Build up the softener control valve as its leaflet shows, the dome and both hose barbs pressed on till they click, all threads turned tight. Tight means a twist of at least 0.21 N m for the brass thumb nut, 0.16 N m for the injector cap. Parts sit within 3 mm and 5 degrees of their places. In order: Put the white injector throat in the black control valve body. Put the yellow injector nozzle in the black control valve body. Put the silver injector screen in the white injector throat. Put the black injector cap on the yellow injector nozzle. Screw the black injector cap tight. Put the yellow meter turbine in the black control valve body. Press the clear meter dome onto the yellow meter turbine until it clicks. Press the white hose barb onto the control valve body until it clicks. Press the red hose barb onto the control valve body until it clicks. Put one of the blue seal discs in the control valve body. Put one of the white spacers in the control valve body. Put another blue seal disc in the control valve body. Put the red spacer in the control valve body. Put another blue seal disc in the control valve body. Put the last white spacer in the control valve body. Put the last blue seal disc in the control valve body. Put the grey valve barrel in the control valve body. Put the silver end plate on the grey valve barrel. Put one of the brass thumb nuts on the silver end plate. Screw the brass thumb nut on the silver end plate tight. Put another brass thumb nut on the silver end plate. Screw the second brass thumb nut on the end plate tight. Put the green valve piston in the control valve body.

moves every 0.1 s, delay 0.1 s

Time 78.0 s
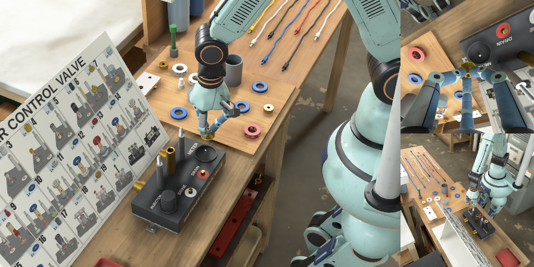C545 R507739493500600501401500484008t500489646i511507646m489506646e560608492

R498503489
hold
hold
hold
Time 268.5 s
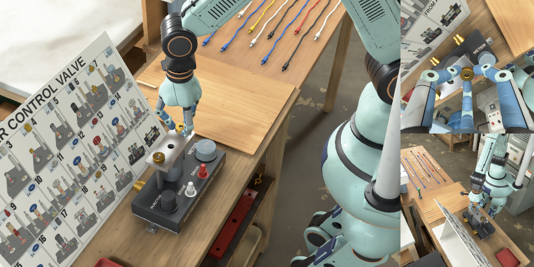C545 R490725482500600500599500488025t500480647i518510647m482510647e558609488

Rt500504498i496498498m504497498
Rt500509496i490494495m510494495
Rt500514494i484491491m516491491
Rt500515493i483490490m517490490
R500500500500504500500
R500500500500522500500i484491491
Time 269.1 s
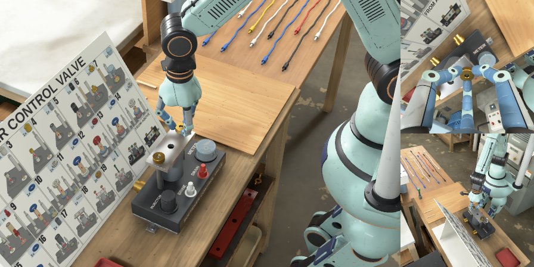C545 R490725483500600500599500487021t500482647i516509647m484510647e558609488

R500500500500541500500
R500500500500550500500
R500500500500552500500
R500500500500552499500
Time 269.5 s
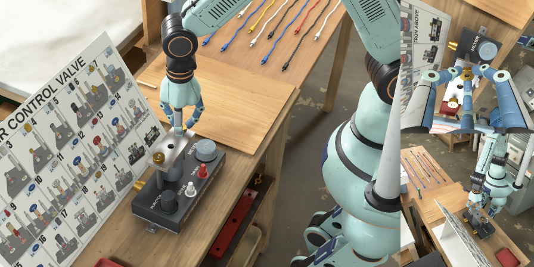C545 R490725482500600500568500427021t500482646i516509647m484510647e558609488

R500500500500553499500
R500500500500553500500
R500500500501552500500t500513494m516488490
R500500500500552499500i483492490
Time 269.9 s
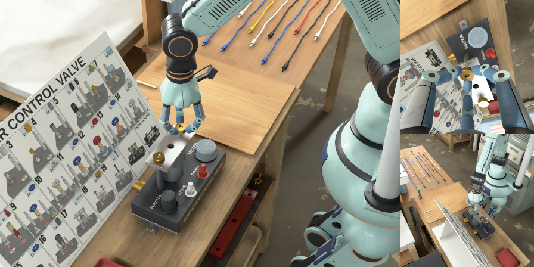C545 R490725482500600500505500400021t500482646i516509647m484510647e558609488

R500500500500552499500
R500500501500552500500
R500500501500553500500
R500499501500552500500
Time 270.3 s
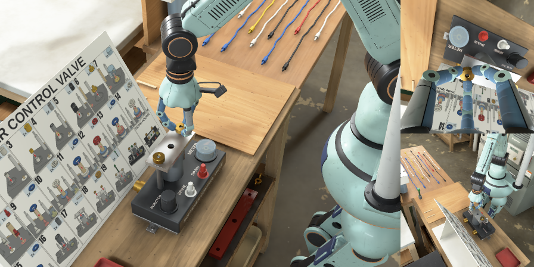C545 R490726482500600500434500425021t500482646i517509646m484510647e558609488

R500499501500552500500
R500500501500552500500
R500500501500552500500i482492491m515487491
R500499501500552500500
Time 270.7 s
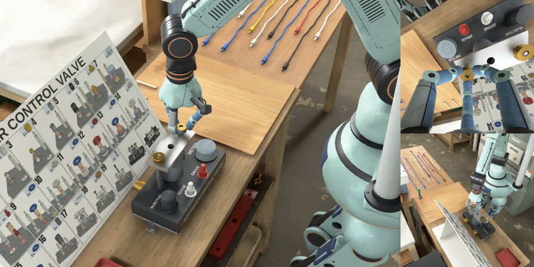C545 R490726482500600500400500494021t500482646i517509646m485510646e558609488

R500499501500553500500
R500500501500553500500
R501500501500552500500
R501499501500552500500
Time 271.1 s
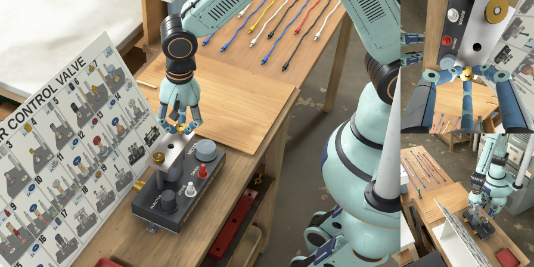C545 R490726482500600500425500567021t500482646i517509646m484510646e558609488

R501500501500552500500
R501500501500552500500
R501499501500553500500
R501500500500553500500
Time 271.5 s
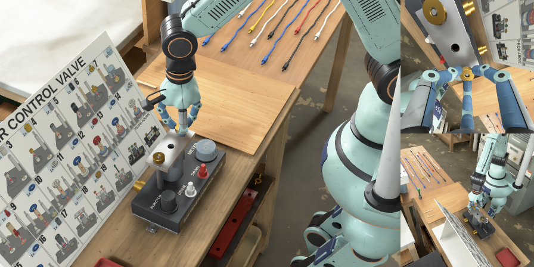C545 R490726482500600500503500600021t500481647i516509646m484509647e558609488

R501500500500553500500
R501499500500552500500
R501500500500552500500
R501500500500552500500
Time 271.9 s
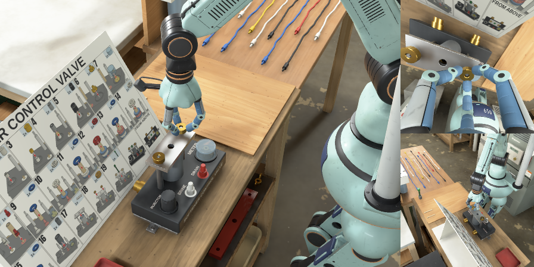C545 R490726482500600500566500575021t500482646i516509646m484509647e558609488

R501499500500549499500
R500500500500530499500
R500500500500511500500
hold
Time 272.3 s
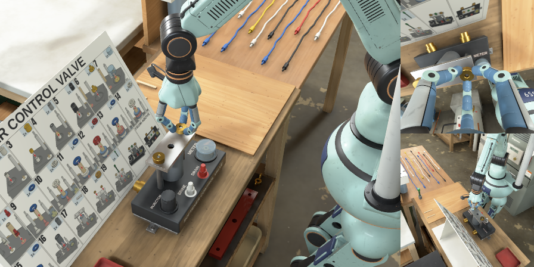C545 R490726483500600500596500528021t500481647i516509646m484509647e558609488

hold
R500500500500497500500t500510496i487495494m512491493
R500499500500494500500t500503499i496498498m504497498
R500499500500492500500t500499500i501500500m499501500
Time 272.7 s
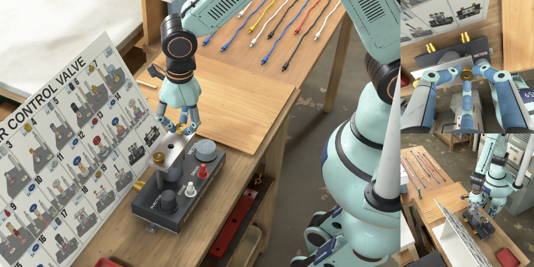C545 R490726483500600500595500532022t500481647i516510646m483509647e558609488

R500500499500488500500t500497500i503501500m498502500
R500500499500472500500t500495500i504502500m497503500
R500500500500455500500
R500500500500447500500t500498500m497501500
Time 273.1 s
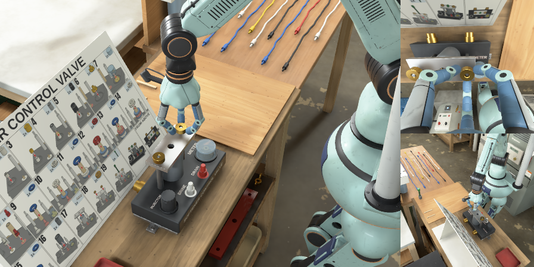C545 R490726482500600500574500567030t500476647i519511647m480512647e558609488

R500500500500445501500
R500500500500446501500i501500500m499500500
R501500500500445500500
R501500500500445500500i501500500
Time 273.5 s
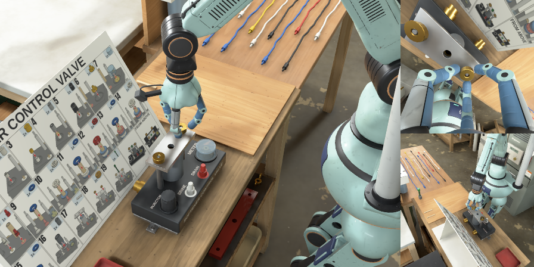C545 R490726482500600500512500599032t500476647i520512647m479512647e558609488

R500500500500445500500
R500500500500445500500
R500500500500446500500
R500500500500446500500
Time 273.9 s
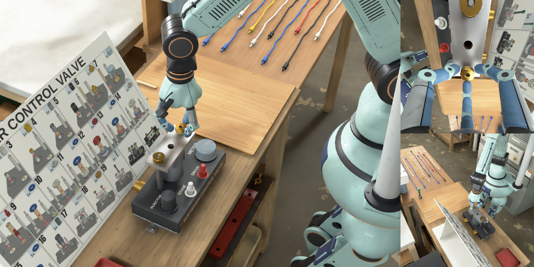C545 R490726482500600500435500576033t500476647i521512647m479512647e558609488

R500500500500445500500
R500500500500446500500
R500500500500446500500
R500500500500445500500
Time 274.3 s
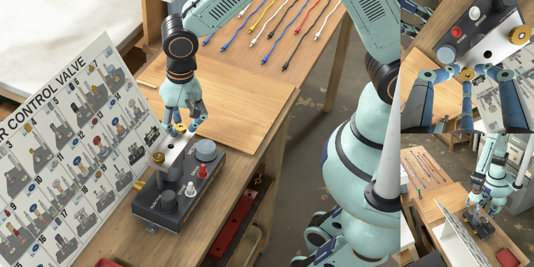C545 R490726482500600500400500495033t500476647i521512647m479512647e558609488

R500500500500445500500
R500500500500446500500
R500500500500445500500
R500500500500445500500
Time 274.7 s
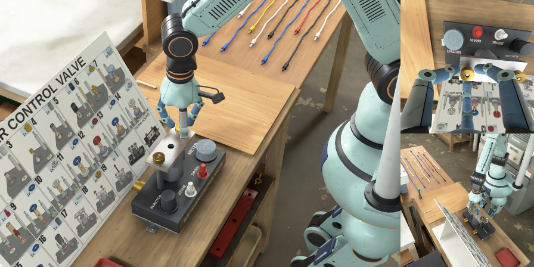C545 R490726482500600500429500430033t500476647i521512647m479512647e558609488

R500500500500445500500
R500500500500445500500
R499500500500445500500
R499500500500445501500
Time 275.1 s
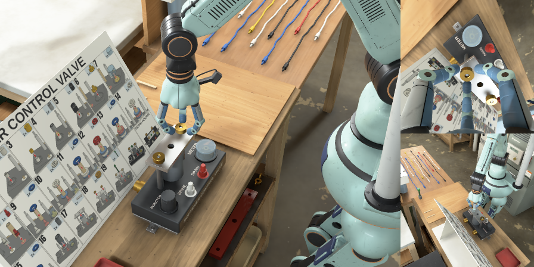C545 R490726482501600500503500400033t500476647i521512647m479512647e558609488

R500500500500445501500
R501500500500446500500
R500500500500445500500
R499500500500445501500
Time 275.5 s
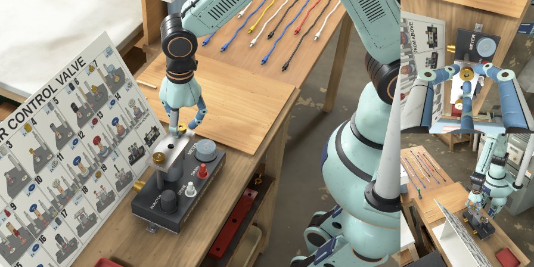C545 R490726482501600500575499434033t500476647i521512647m479512647e558609488

R500500500500449501500
R501500500500469500500
R500500500500489500500
hold
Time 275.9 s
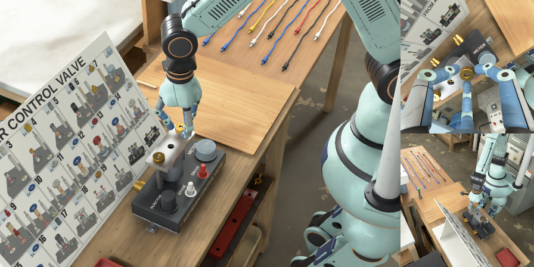C545 R490726482500600500599500487033t500476647i521512647m479512647e558609488

R500500500500500500500
Rt500506500i495498500m505497500
hold
Rt500506500m505497500
Rt500501500i495497500m506497500
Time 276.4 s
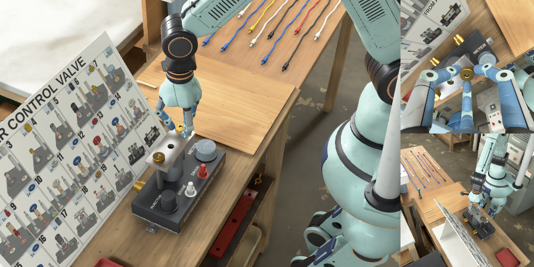C545 R490726482500600500599500488026t500479647i518511647m481510647e558609488

Rt500503499i499499500m502499499
Rt500507497i493496497m508496496
Rt500513494i487493493m514492492
Rt500516492i483490490m518490489
R500500501500504500500t500513494i486492492m515492492
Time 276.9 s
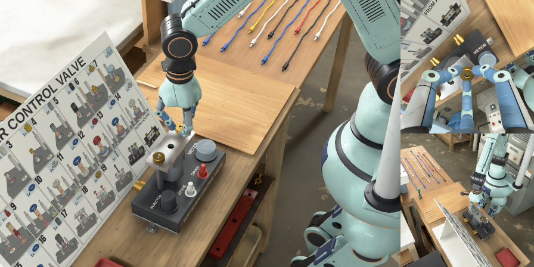C545 R490726482500600500599500488022t500481647i516509647m483509647e558609488

R500500501500522500500t500510496i489493494m512493494
R501499501500541500500t500511496i488493494m513493494
R501499500500550500500t500512495i487492493m515492493
R500500500500552499500t500514494i485491492m517491491
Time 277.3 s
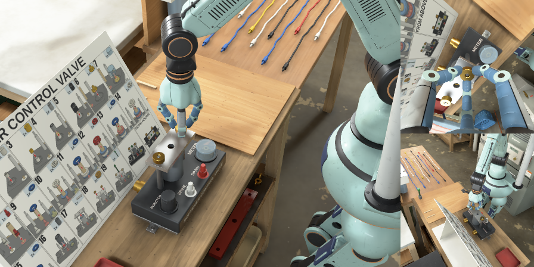C545 R490726482500600500581500441022t500481647i516509646m483509647e558609488

R500500500500553499500t500514493i484490491
R501500501500552500500
R501500500500552500500
R501499500500552500500
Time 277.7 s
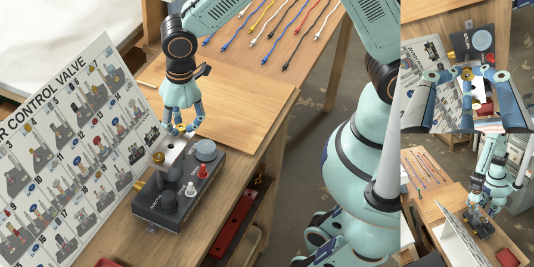C545 R490726482500600500525500403021t500482647i516510646m484509647e558609488

R500499500500553499500
R500500500500552499500
R500500500500552500500
R500499500500552500500
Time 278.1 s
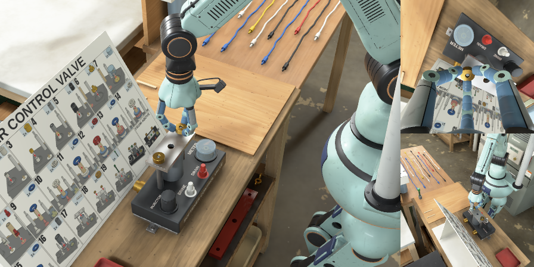C545 R490726482500600500449500414021t500482647i516509646m484509647e558609488

R500499500500552500500
R500500500500552500500
R500500500500552500500
R500499500500552500500
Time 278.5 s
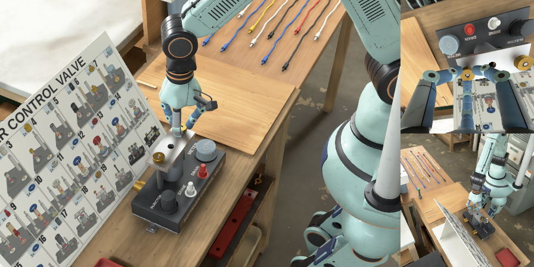C545 R490726482500600500403500475021t500482647i516509647m484509647e558609488

R500499500500552499500
R500500500500552500500
R500500500500552500500
R500499500500552500500i483491490m516490491
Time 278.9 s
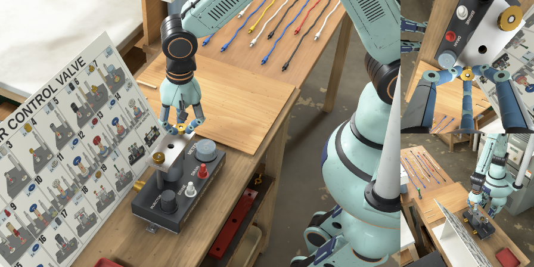C545 R490726482500600500419500558021t500482647i516509647m484509647e558609488

R500500500500552500500
R500500500500552500500
R500499501500553500500
R500499501500553500500
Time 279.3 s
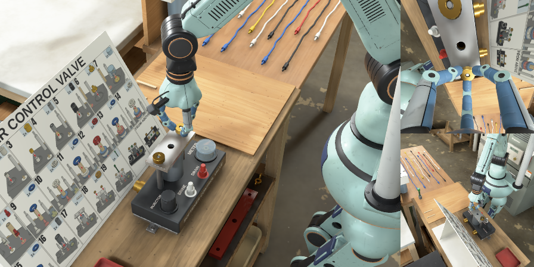C545 R490726482500600500474500597021t500482647i516509646m484509647e558609488

R500500500500552500500
R500500500500552500500
R500499501500552500500
R500499501500552500500
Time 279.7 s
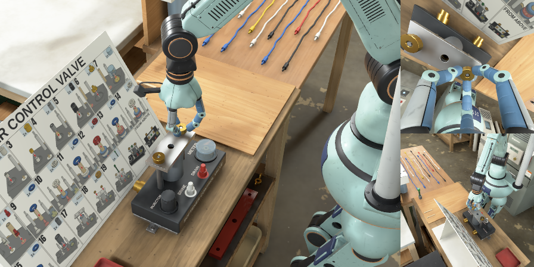C545 R490726482500600500558500582021t500481647i516509646m484509647e558609488

R500500501500553500500
R500500501500549499500
R500499501500530499500
hold
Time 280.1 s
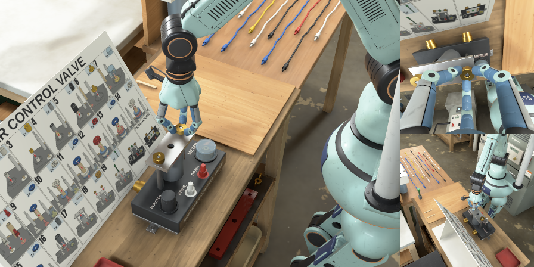C545 R490726482500600499595500532021t500481647i516509646m484508647e558609488

hold
hold
R500499501500497500500t500507497i492495496m509495496
R500499501500494500500t500501500i499500500m501500500
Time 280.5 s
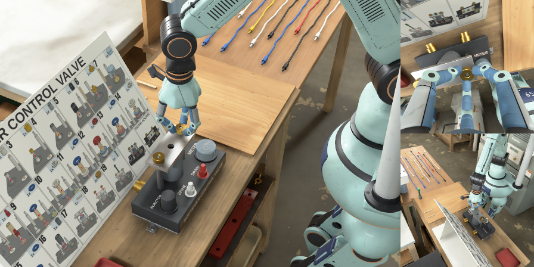C545 R490726482500600499596500530021t500481647i516509646m483508647e558609488

R500499501500492500500t500498500i502501500m498501500
R500500500500488501500t500496500i504502500m497502500
R500500500500471501500t500496499m497502499
R501500500500454500500i503501500
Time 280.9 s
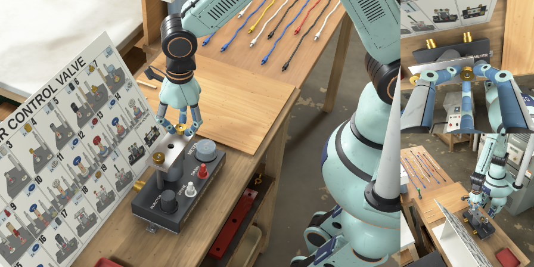C545 R490726482500600499589500545028t500478647i518511646m480509647e558609488

R501500500500447500500m499502500
R500500500500446500500
R500500500500445500500
R500500500500446500500i501500500m500501500
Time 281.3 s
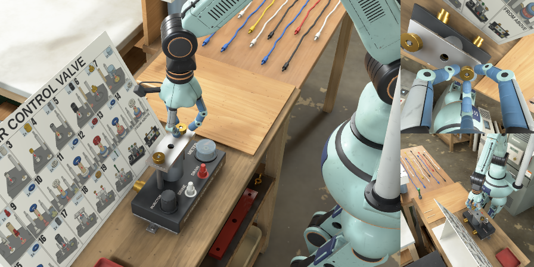C545 R490726483500600500531500595032t500476646i520512646m479511647e558609488

R500500500500446501500
R500500500500446501500
R500500500500445500500
R500500500500445500500
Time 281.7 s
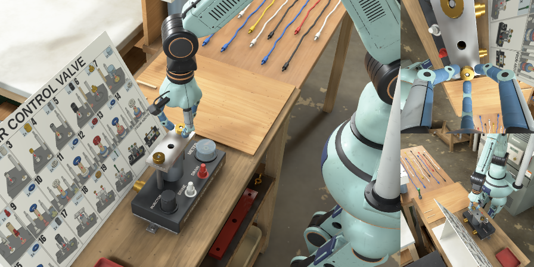C545 R490726483500600500452500588032t500476646i521512646m479512647e558609488

R500500500500445500500
R500500500500446500500
R500500500500445500500
R500500500500445500500
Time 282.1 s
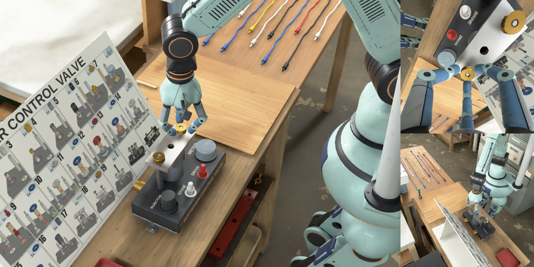C545 R490726482500600500401500515033t500476646i521512646m479512647e558609488

R500500500500445500500
R500500500500446500500
R500500500500446500500
R500500500500445500500
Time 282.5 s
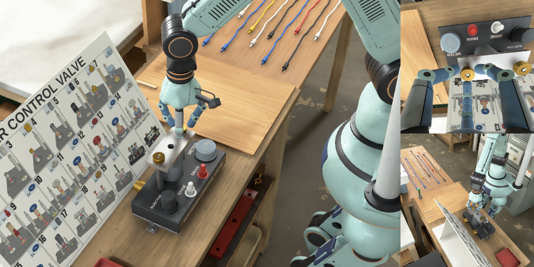C545 R490726482500600500416500446033t500476646i521512646m479512647e558609488

R500500500500445500500
R500500500500445500500
R500500500500446500500
R500500500500445500500
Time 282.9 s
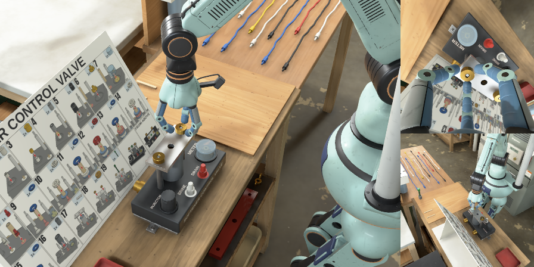C545 R490726482500600500492500400033t500476646i521512646m479512647e558609488

R499500500500445501500
R499500500500445501500
R500500500500446500500
R501500500500446500500
